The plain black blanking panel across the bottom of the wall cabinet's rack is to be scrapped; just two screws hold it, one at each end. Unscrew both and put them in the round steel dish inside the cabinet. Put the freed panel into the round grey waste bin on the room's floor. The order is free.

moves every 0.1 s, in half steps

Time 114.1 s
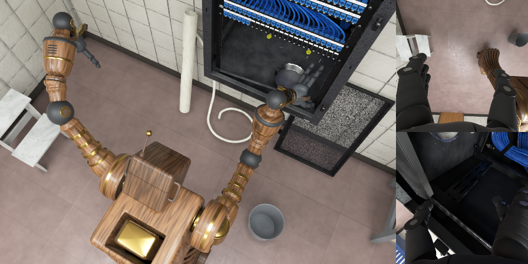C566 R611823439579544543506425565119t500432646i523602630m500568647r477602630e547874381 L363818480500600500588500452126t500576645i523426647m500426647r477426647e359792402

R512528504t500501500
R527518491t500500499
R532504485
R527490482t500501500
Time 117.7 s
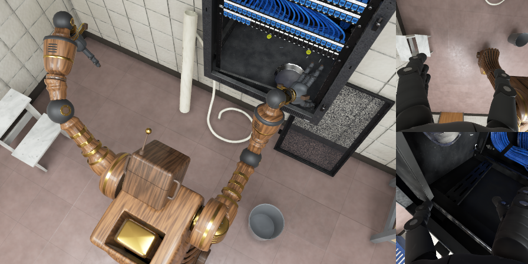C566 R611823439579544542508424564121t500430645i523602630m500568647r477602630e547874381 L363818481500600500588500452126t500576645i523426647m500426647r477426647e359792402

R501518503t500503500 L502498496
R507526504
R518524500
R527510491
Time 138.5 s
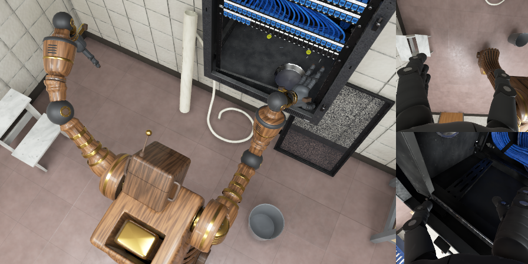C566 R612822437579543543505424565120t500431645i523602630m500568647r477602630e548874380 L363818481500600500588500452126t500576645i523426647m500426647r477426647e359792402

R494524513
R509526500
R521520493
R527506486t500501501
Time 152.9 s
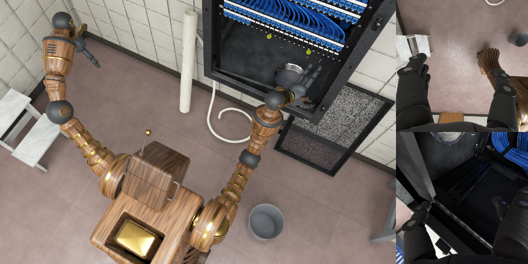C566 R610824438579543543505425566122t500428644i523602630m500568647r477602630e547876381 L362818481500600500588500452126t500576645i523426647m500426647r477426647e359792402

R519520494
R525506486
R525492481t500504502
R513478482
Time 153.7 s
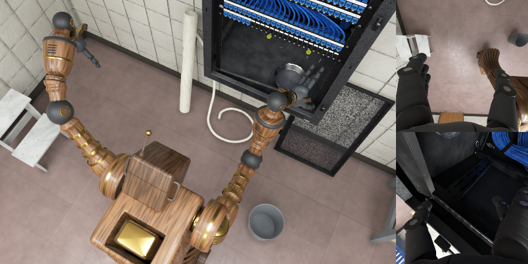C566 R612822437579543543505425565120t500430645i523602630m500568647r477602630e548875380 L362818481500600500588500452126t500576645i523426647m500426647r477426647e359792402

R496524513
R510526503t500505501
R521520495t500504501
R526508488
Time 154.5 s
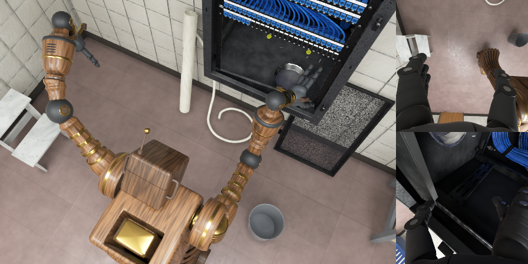C566 R611825438578545543508424564117t500433646i523602630m500568647r477602630e548876380 L362819482500600499588500452126t500576645i523426647m500426647r477426647e359792402

R504482496t500498499 L506492487
R499494497
R496506494
R504514491 L499498497
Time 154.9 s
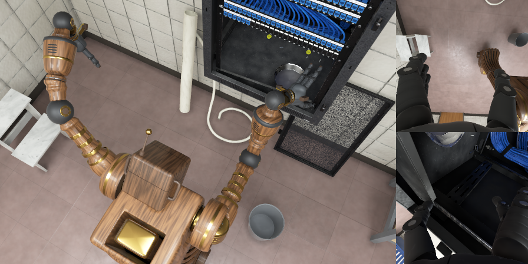C566 R611825439579543543507423564119t500431645i523602630m500568647r477602630e547876380 L363818481500600500588500452126t500576645i523426647m500426647r477426647e359792402

R516516490 L502500501
R524508487
R527494482t500498500
R518478478
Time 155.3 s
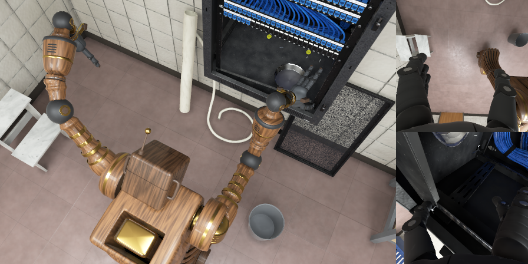C566 R613827438579544543507424565123t500428644i523602630m500568647r477602630e549878379 L362819482500600500588500452126t500576645i523426647m500426647r477426647e359792402

R505470476
R489484481t500508503
R483508489t500506502
R488510496t500502501
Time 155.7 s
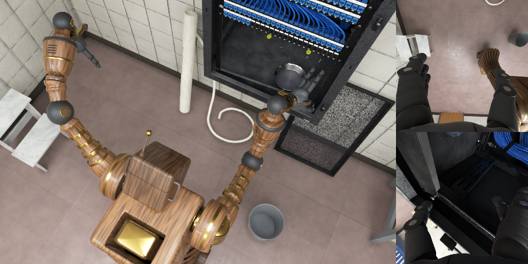C566 R612824433579543543505424565120t500430645i523602630m500568647r477602630e549878379 L363818481500600500588500452126t500576645i523426647m500426647r477426647e359792402

hold
hold
hold
R499488515
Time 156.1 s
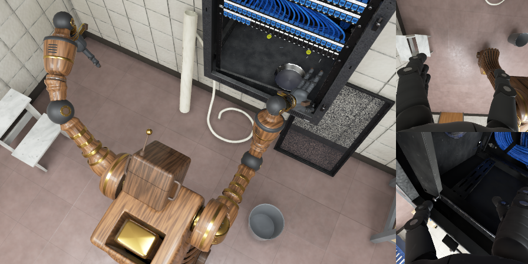C566 R612825433579543543505424565120t500431645i523602630m500568647r477602630e549879379 L363818481500600500588500452126t500576645i523426647m500426647r477426647e359792402

R497482532
R493496528
R495516515 L499500502
R507526504t500504501
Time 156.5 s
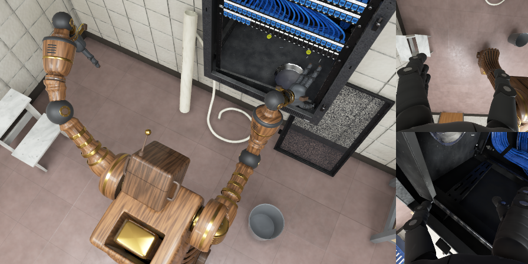C566 R610824438579543543505425566122t500429645i523602630m500568647r477602630e547876381 L362818481500600500588500452126t500576645i523426647m500426647r477426647e359792402

R520518492
R525506486
R525490481t500502500
R513476478t500504501
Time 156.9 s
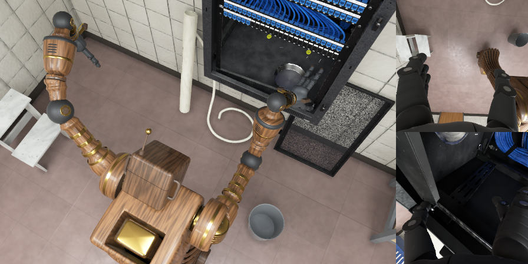C566 R613827437579544543507424565126t500425643i523602630m500568647r477602630e549878379 L363818482500600500588500452126t500576645i523426647m500426647r477426647e359792402

R498470481t500508502
R484488488t500510503
R482508491t500507502
R491510496t500501501
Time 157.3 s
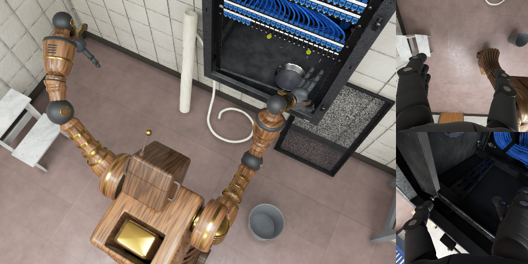C566 R611824434579543543505424565118t500433645i523602630m500568647r477602630e549878379 L363818481500600500588500452126t500576645i523426647m500426647r477426647e359792402

Rt500498500
R502500496
hold
hold
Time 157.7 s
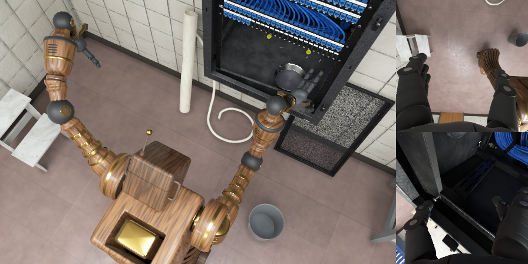C566 R612825433579543543505424565119t500431645i523602630m500568647r477602630e549879379 L363818481500600500588500452126t500576645i523426647m500426647r477426647e359792402

hold
R499500502
R498500504
R498500504
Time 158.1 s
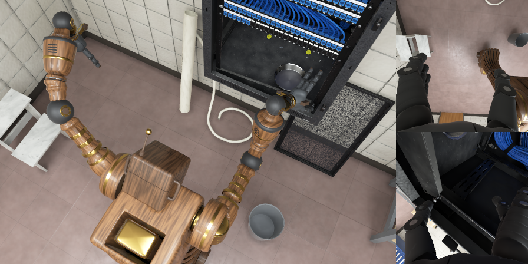C566 R611825434579543543505425565119t500431645i523602630m500568647r477602630e548879379 L363818481500600500588500452126t500576645i523426647m500426647r477426647e359792402

hold
hold
hold
Rt500499500i500499501r500499501
Rt500497500i500492507m500502500r500492507
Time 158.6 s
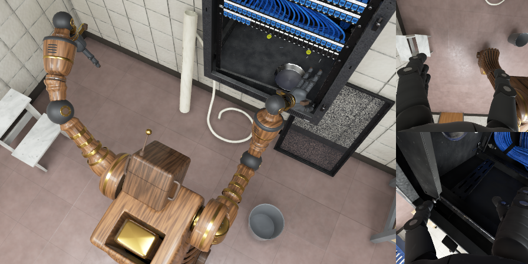C566 R611825434579543543505424565120t500431645i523601630m500568647r477602630e548879379 L363818481500600500588500452126t500576645i523426647m500426647r477426647e359792402

Rt500495500i500486511m500504500r500486511
Rt500494500i500480513m500505500r500479513
Ri500483510r500483510
Ri500488506r500488506
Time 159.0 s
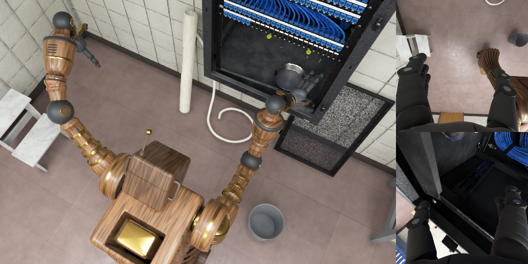C566 R611825434579543543505424565126t500425645i523583643m500574647r477582643e548879379 L363818481500600500588500452126t500576645i523426647m500426647r477426647e359792402

Ri500491503r500492503
Ri500494502r500494502
Rt500501500i500496501
R491496496
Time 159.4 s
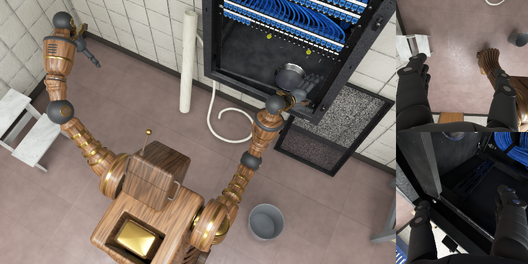C566 R611825434579543543505424565126t500424645i523574646m500574647r477574646e548879379 L363818481500600500588500452126t500576645i523426647m500426647r477426647e359792402

R475494492t500502500i500498500m500498500r500498500
R459492502513496511500t500504501i500498501r500498501
R448492519528490525500t500500499i500499500m500500499r500499500
R441492529534484535500t500504500i500495500m500496500r500495500
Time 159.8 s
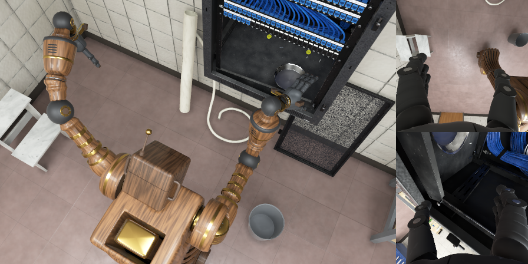C566 R603824436574545551510419557126t500427646i523572647m500572647r477573647e546878380 L363818481500600500588500452126t500576645i523426647m500426647r477426647e359792402

R435494533536480540500i500496500m500496500r500496500
R438496532533480541500t500504500i500496500m500495500r500496500
R443498530525482539500t500505500i500496500m500496500r500496500
R446500527520482537500t500503499m500496499
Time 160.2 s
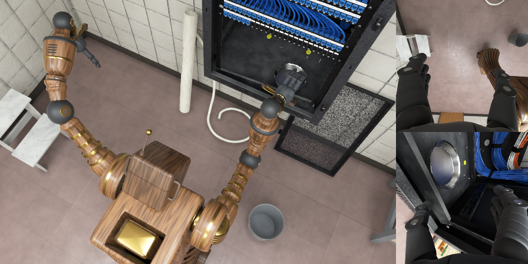C566 R589823443551549571529413540117t500431646i523567647m500567647r477567647e547876380 L363818481500600500588500452126t500576645i523426647m500426647r477426647e359792402

R452502525517482533500t500504499i500495499m500495499r500495499
R456504521514484531500t500508499
R458506517509486531500t500509500i500495500m500495500r500495500
R459504515508484533500t500509500i500495500m500494500r500495500
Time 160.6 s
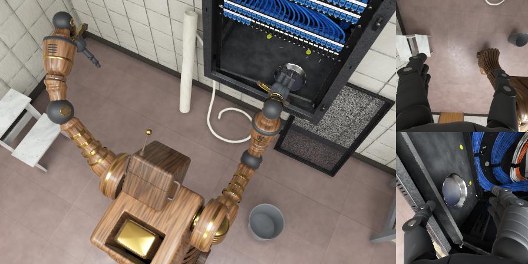C566 R578824448530551581546418535105t500439645i523561646m500561646r477562646e548876379 L363818481500600500588500452126t500576645i523426647m500426647r477426647e359792402

R457504515508484533500t500507500i500493500m500494500r500493500
R457506515506484534500t500507500i500495500m500494500r500495500
R455508514502484537500t500506500i500494500m500494500r500494500
R454510513499482542500t500506500i500495500m500494500r500495500
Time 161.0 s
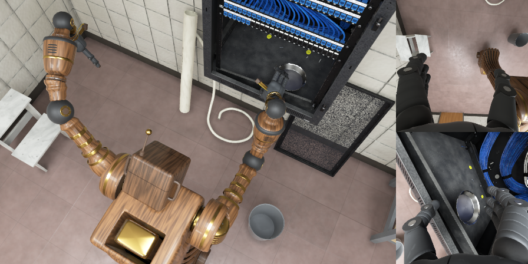C566 R569825452509553585560429538092t500445645i523556646m500555646r477556647e551876378 L363818481500600500588500452126t500576645i523426647m500426647r477426647e359792402

R454512513499480547500t500506500i500493500m500494500r500493500
R457512510498480548500t500506500m500494500
R461512507496482549500t500506500i500495500m500494500r500495500
R469510505494484544500t500505500i500495500m500494500r500495500
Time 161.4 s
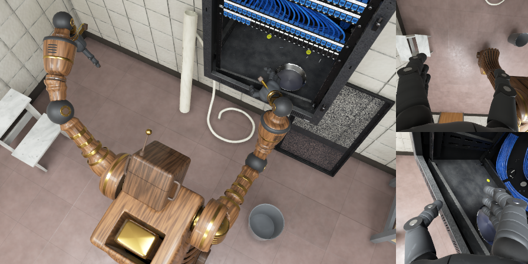C566 R557828454474551582576458550077t500452645i523548646m500547646r477549647e554877376 L363818481500600500588500452126t500576645i523426647m500426647r477426647e359792402

R477506502495486533500t500499500i500495500r500495500
R487502500497492521500t500500499i500496500r500496500
Rt500501500
Rt500499500i500499500r500499500
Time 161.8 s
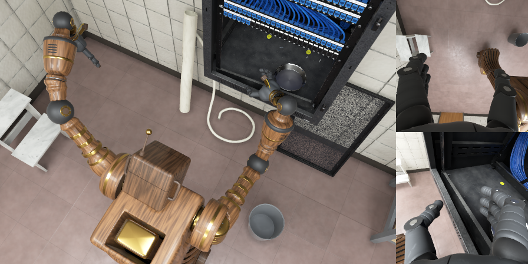C566 R553829455461548578579473556073t500453645i523544646m500543646r477544646e555877375 L363818481500600500588500452126t500576645i523426647m500426647r477426647e359792402

Rt500506500i500496500m500496500r500496500
Rt500501500i500499500m500499500r500499500
Rt500508500i500496500m500496500r500496500
Rt500501500i500501500m500502500r500501500
R503500499t500499500
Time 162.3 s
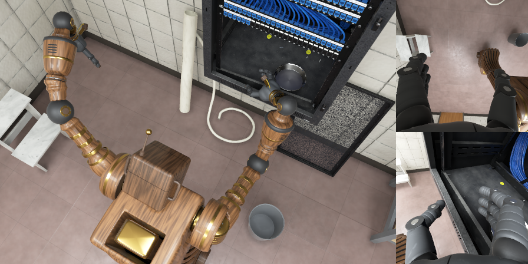C566 R553829455461548579579473556066t500457645i523541646m500541646r477541647e555877375 L363818481500600500588500452126t500576645i523426647m500426647r477426647e359792402

Rt500498500
R501500498
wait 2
R498500499
L500496500
